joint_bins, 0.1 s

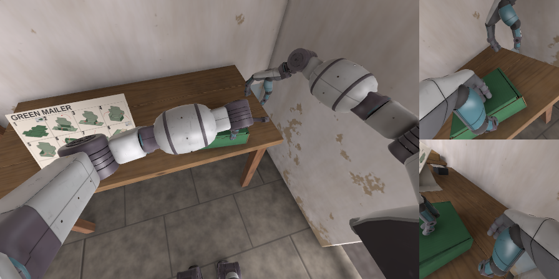R joints 57 52 -50 81 86 -57 -17, 747 -327 154, -12 17 -98, 82 57 0, 70, tips 21 12 153, 29 103 155, 6 103 154. L joints 64 13 -81 101 20 -91 82, 591 -173 113, -2 0 -100, -100 -1 2, 50, tips 22 -23 153, 29 -94 155, 6 -92 154. Torso joints 554. Base. Camera 119 -10 743, 57 -8 -82, -14 -99 0

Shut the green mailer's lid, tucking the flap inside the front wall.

128 128 128 128 128 127 128 150 128 128 128 128 128 128 128 128 128 128 127 130 124 134 128 125 108 128 128 128 128 128 128 128 128 128 128 128 128 128
